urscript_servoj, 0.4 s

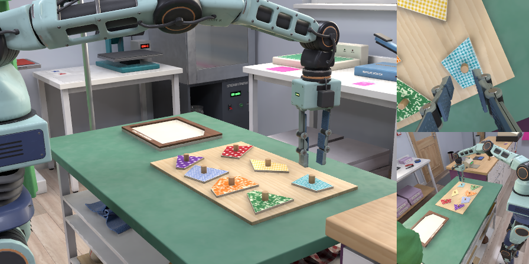R joints 33 77 45 44 -46 73 -79, 676 -208 85, -2 1 -100, 97 -22 -2, 35. Torso joints 459. Base. Camera -140 -1011 477, 51 81 -28, 84 -54 -4
servoj([0.5727, 1.3419, 0.7814, 0.7600, -0.7985, 1.2731, -1.3865])
rq_move(191)
set_torso([0.459])
set_base([0.000, 0.000, 0.0000])

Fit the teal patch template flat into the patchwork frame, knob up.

servoj([0.5703, 1.3541, 0.7774, 0.7612, -0.8052, 1.2475, -1.4015])
